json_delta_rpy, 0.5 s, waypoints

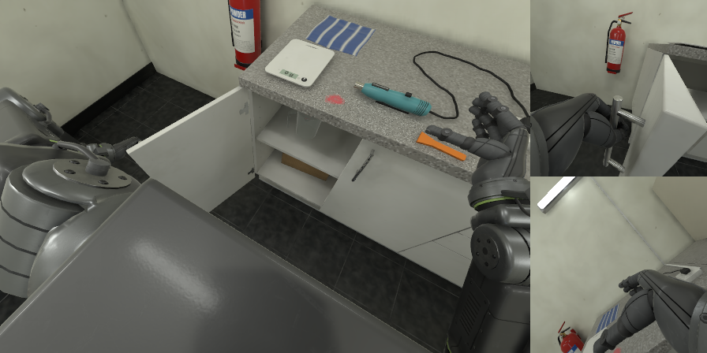R 473 -91 1100, 50 87 -4, 86 -48 17, 81, tips 13 -10 103, 18 89 104, 3 90 105, -11 90 102, -24 88 86. L 279 589 728, 34 -67 -66, -89 -46 1, 0, tips 12 -36 104, 18 -43 106, 3 -43 105, -11 -53 102, -23 -40 92. Camera 110 36 1346, 42 25 -87, 52 -85 0

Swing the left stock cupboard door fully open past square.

{"right": {"position": {"x": -0.6, "y": 0.1, "z": 0.3}, "rotation": {"roll": 0.1, "pitch": -0.1, "yaw": 0.0}}, "left": {"position": {"x": 2.8, "y": 11.5, "z": 0.9}, "rotation": {"roll": 0.6, "pitch": -0.7, "yaw": 0.7}, "thumb": {"thumb_x": 2.5, "thumb_y": -16.0, "thumb_z": -7.5}, "index": {"index_x": -2.0, "index_y": 13.7, "index_z": -6.1}, "middle": {"middle_x": 1.0, "middle_y": 4.8, "middle_z": -2.4}, "ring": {"ring_x": 0.0, "ring_y": 2.9, "ring_z": -1.1}, "little": {"little_x": 0.0, "little_y": -0.2, "little_z": 0.1}}}
